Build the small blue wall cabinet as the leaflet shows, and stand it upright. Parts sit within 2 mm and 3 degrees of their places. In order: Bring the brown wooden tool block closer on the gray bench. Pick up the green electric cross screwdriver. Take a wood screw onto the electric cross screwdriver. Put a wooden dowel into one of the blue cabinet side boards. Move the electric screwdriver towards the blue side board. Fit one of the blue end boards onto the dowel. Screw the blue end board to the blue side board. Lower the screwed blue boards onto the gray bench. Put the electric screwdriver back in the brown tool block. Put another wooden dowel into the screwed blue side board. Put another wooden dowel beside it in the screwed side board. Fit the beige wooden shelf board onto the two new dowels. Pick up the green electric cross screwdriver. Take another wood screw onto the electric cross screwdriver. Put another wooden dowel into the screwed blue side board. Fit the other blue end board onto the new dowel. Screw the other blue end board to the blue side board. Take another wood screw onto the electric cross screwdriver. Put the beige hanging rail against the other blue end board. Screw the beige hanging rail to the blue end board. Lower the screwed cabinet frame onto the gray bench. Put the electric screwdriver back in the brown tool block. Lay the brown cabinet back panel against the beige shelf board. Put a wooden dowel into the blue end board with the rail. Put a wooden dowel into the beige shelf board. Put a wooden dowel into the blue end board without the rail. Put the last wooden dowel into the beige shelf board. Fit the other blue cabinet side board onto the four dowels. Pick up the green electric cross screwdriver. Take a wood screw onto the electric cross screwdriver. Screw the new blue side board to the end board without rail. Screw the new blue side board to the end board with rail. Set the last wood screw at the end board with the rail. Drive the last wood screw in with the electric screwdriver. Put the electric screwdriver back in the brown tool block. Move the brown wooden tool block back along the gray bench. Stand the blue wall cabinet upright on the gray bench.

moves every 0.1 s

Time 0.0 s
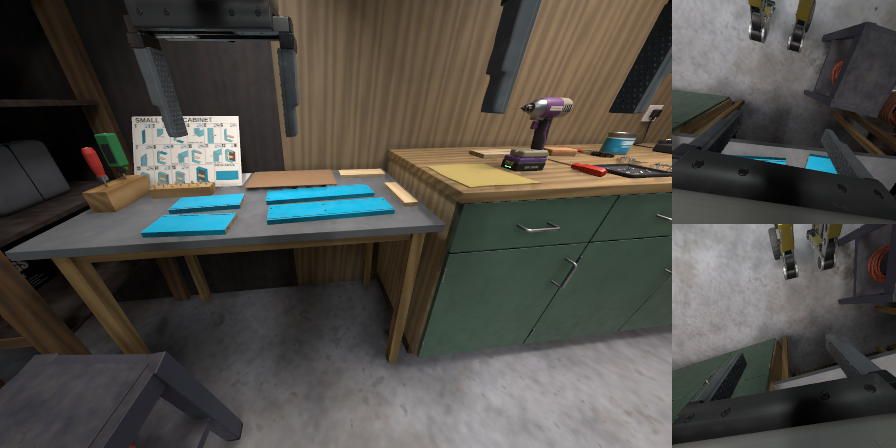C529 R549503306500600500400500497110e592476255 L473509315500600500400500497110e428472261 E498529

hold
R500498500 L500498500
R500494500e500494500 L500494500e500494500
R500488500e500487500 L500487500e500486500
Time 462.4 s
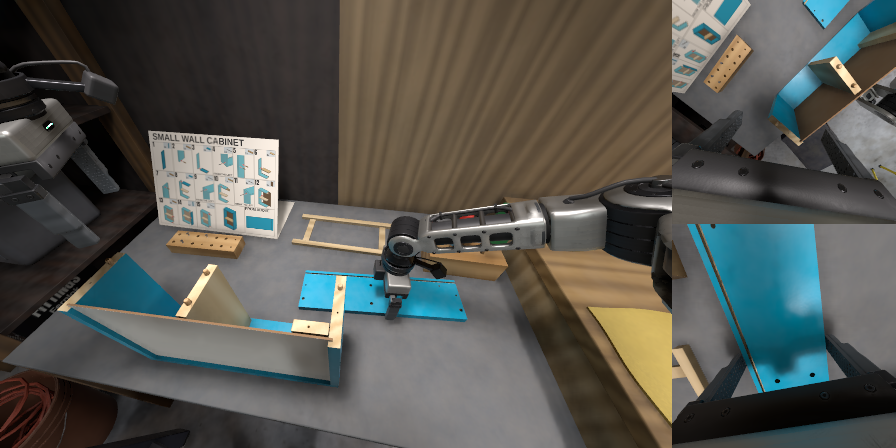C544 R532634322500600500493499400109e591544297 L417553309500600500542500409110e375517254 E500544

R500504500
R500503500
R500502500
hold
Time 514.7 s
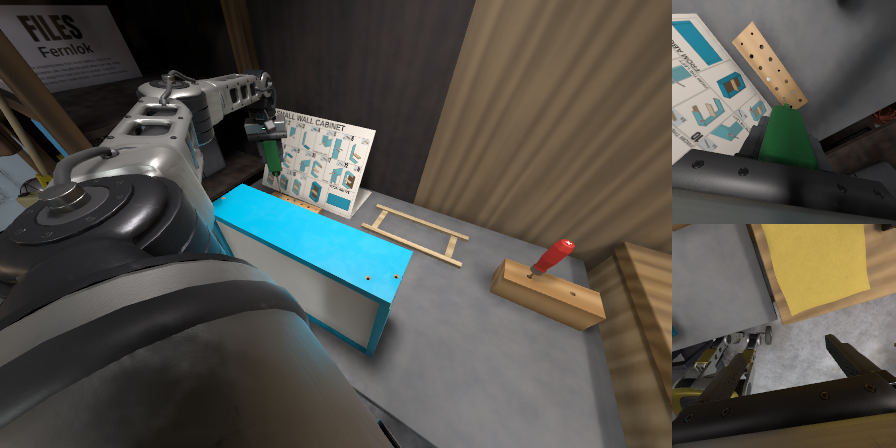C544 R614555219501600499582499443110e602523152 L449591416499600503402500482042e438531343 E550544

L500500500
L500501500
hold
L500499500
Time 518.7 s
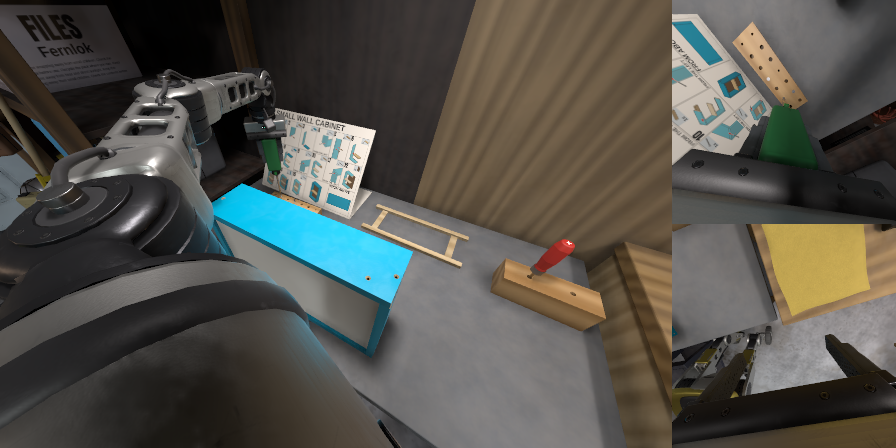C544 R614555219501600499582499443110e602523152 L449590416499600503402500482042e437530343 E550544

hold
L501499500
hold
hold
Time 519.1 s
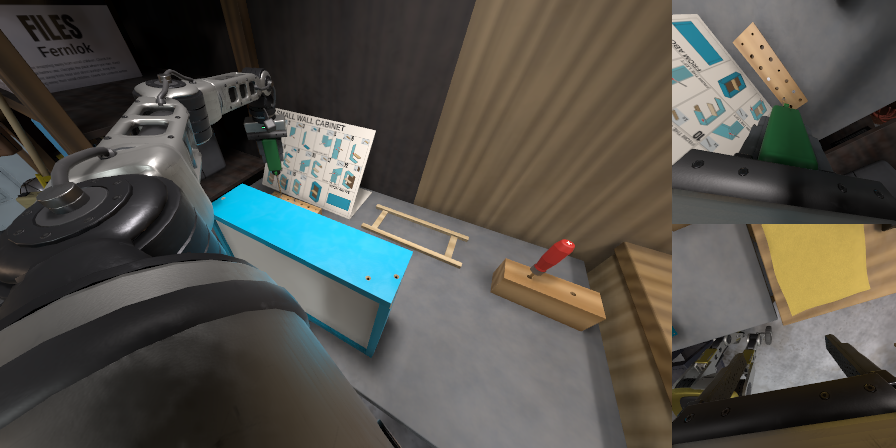C544 R614555219501600499582499443110e602523152 L449590416499600503402500482042e437530343 E550544

hold
hold
hold
hold
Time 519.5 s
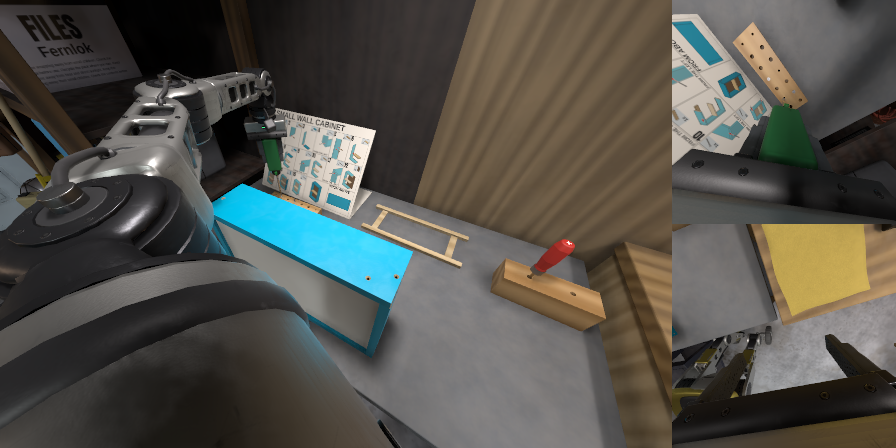C544 R614555219501600499582499443110e602523152 L449590416499600503402500482042e437531343 E550544

hold
hold
hold
L501498501499500500500
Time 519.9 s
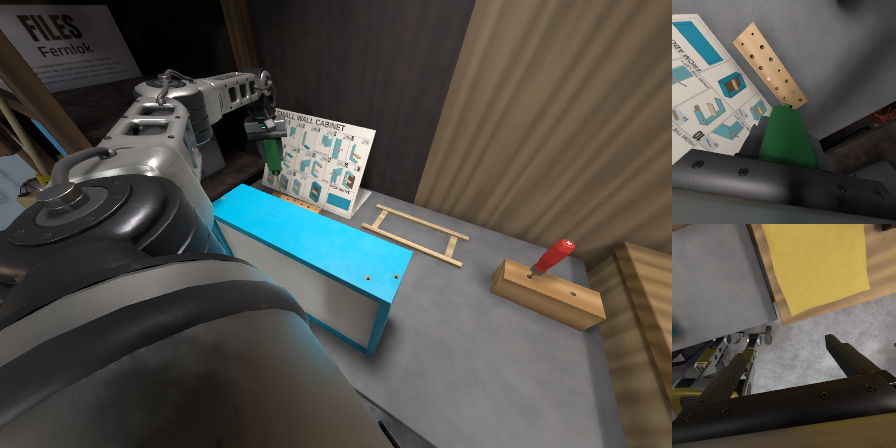C544 R614555219501600499582499443110e602523152 L449590416499600503402500482042e437531343 E550544

hold
hold
L499499500
hold
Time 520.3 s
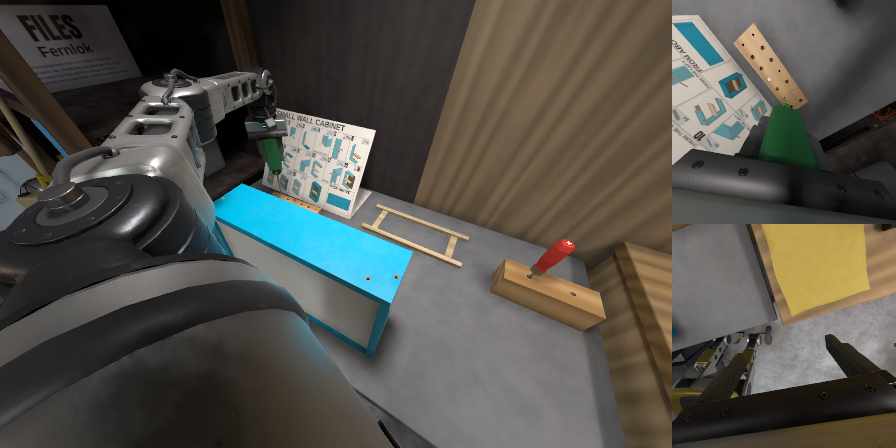C544 R614555219501600499582499443110e602523152 L449590416499600502402500482042e439530343 E550544

hold
L500499500
hold
hold
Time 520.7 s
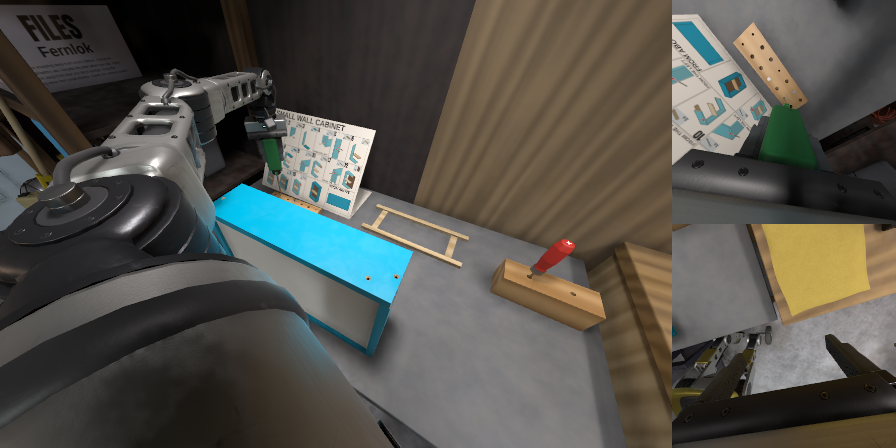C544 R614555219501600499582499443110e602523152 L449590416499600502402500482042e439531343 E550544

hold
hold
hold
hold
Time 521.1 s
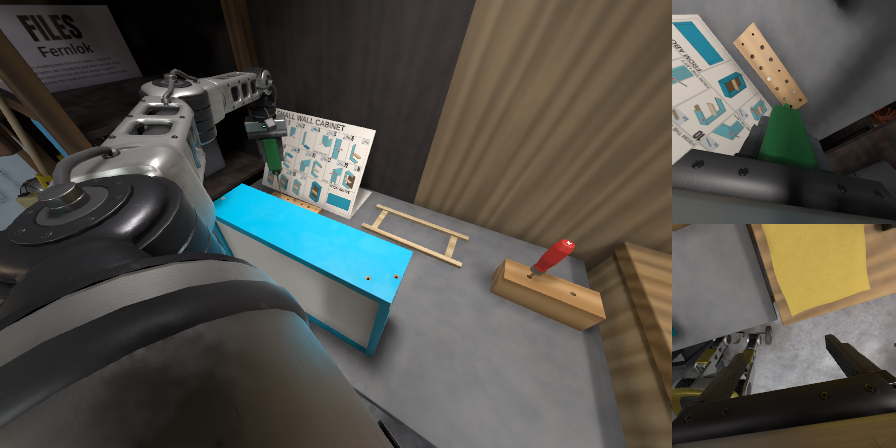C544 R614555219501600499582499443110e602523152 L449590416499600502402500482042e439531343 E550544

hold
hold
hold
hold
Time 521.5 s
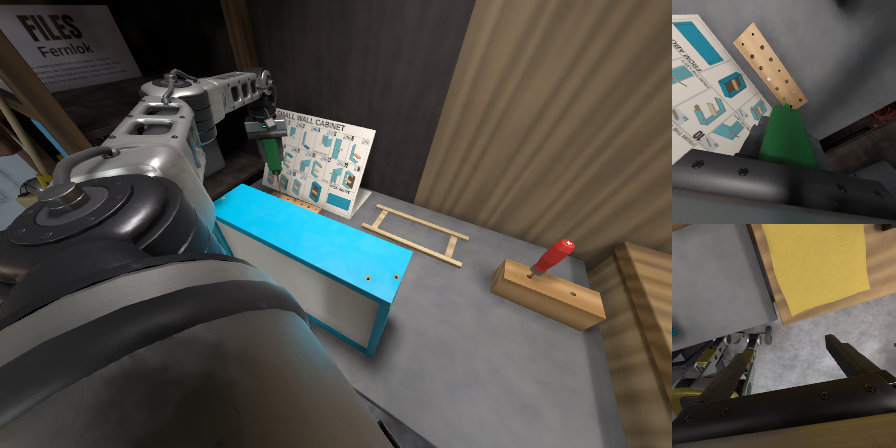C544 R614555219501600499582499443110e602523152 L449590416499600502402500482042e439531343 E550544

hold
hold
hold
hold
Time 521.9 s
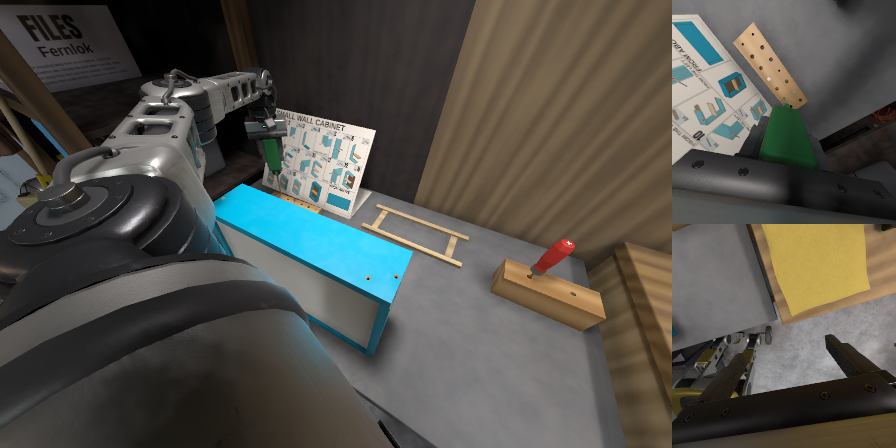C544 R614555219501600499582499443110e602523152 L449590416499600502402500482042e439531343 E550544

hold
hold
hold
L500500500
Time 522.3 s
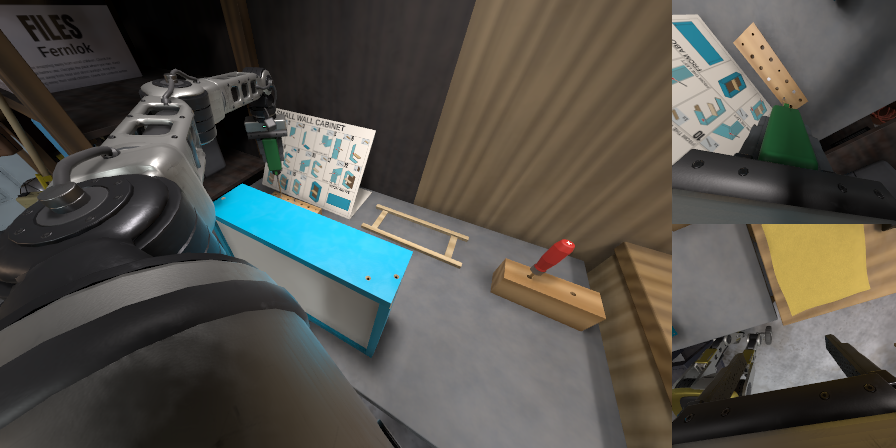C544 R614555219501600499582499443110e602523152 L449590416499600502402500482042e439531343 E550544

hold
L500501500
hold
L500500500
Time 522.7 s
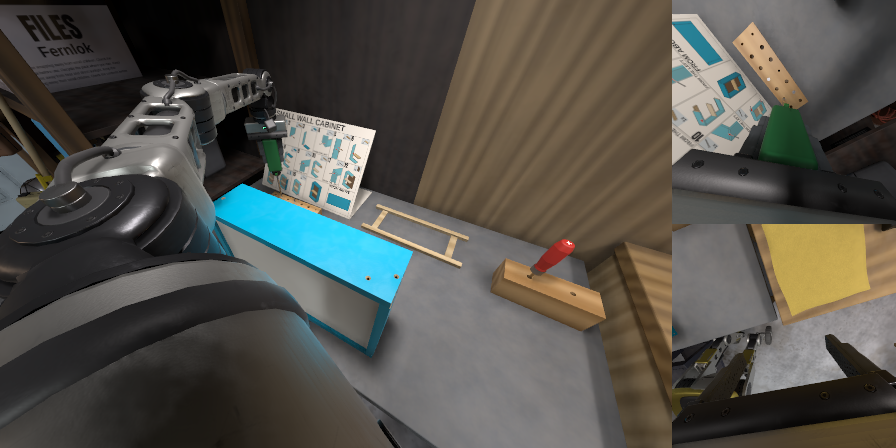C544 R614555219501600499582499443110e602523152 L449590416499600502402500482042e439531343 E550544

L500500500
hold
L500500500
L500501500
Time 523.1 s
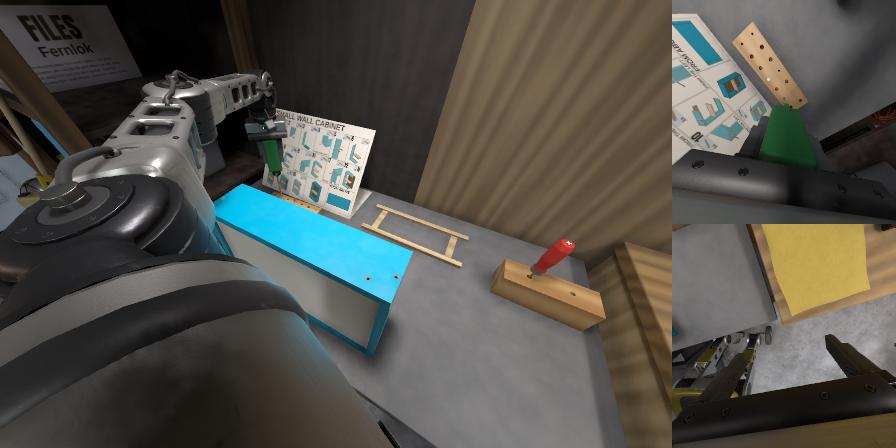C544 R614555219501600499582499443110e602523152 L449591416499600502402500482042e439531344 E550544

hold
hold
L500499500
hold
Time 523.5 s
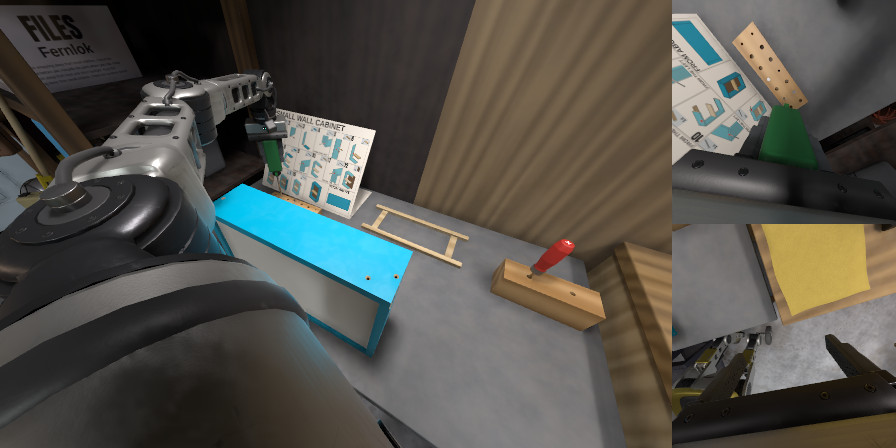C544 R614555219501600499582499443110e602523152 L449591416499600502402500482042e439531343 E550544

hold
hold
hold
L500500500
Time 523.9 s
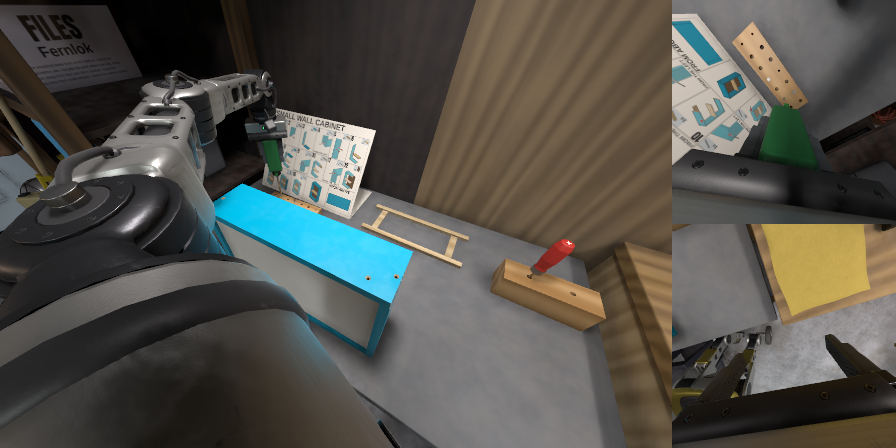C544 R614555219501600499582499443110e602523152 L449591416499600502402500482042e439531343 E550544

hold
L500501500
hold
L500502501
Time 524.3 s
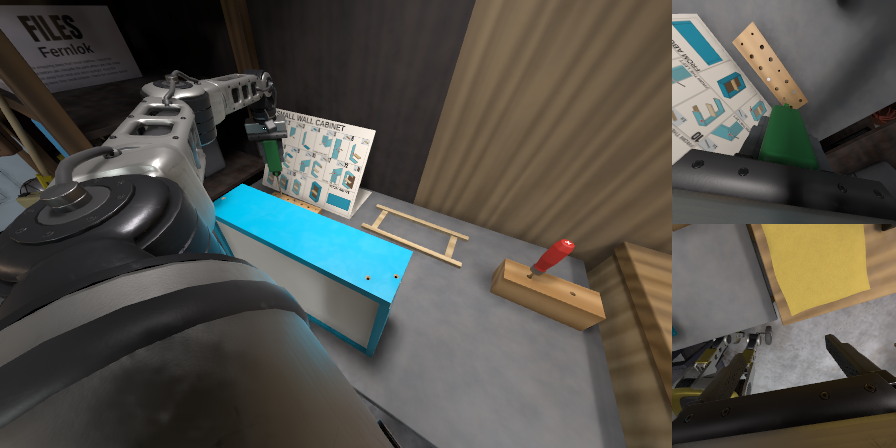C544 R614555219501600500582499443110e602523152 L449591416499600502402500482042e439531344 E550544

hold
hold
hold
L500501500
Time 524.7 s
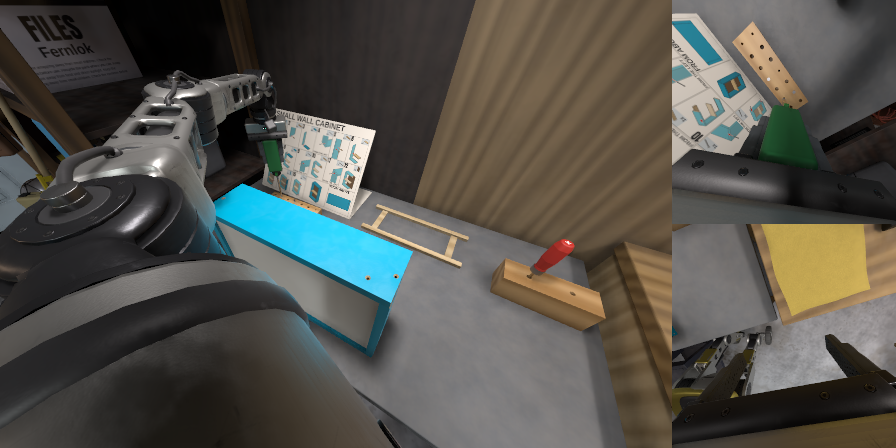C544 R614555219501600500582499443110e602523152 L449591416499600502402500482042e440531344 E550544

hold
L500502501
hold
hold
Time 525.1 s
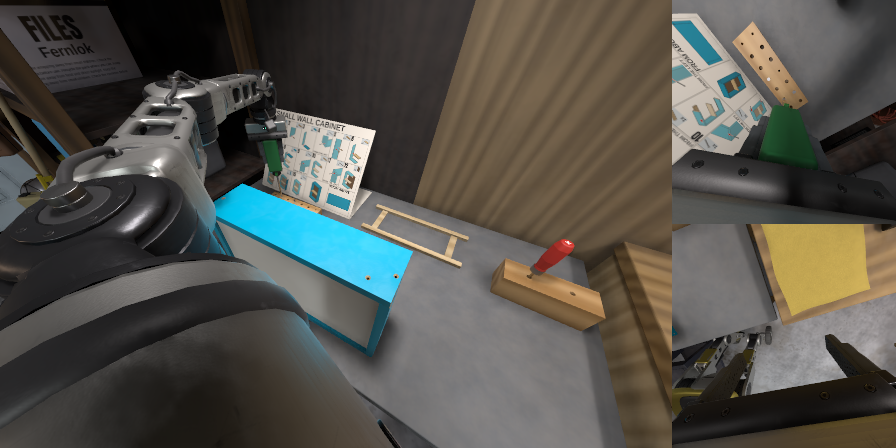C544 R614555219501600500582499443110e602523152 L449591416499600502402500482042e440531344 E550544

hold
L500501500
hold
hold
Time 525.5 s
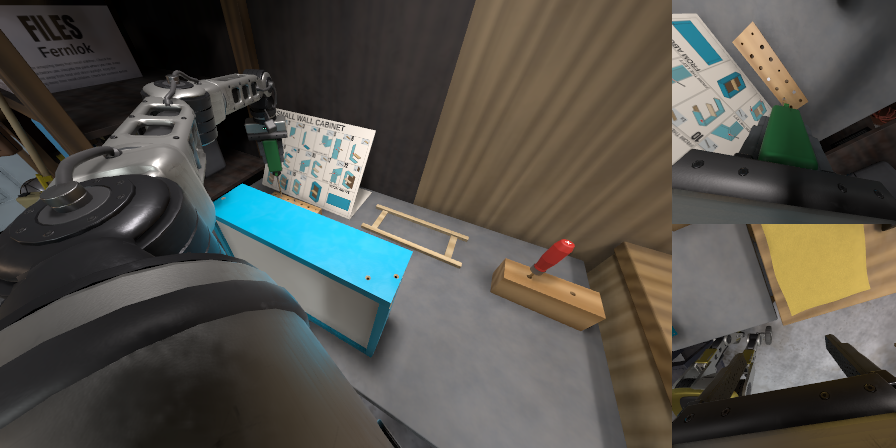C544 R614555219501600500582499443110e602523152 L449591416499600502402500482042e439531344 E550544

L500502501
hold
hold
hold
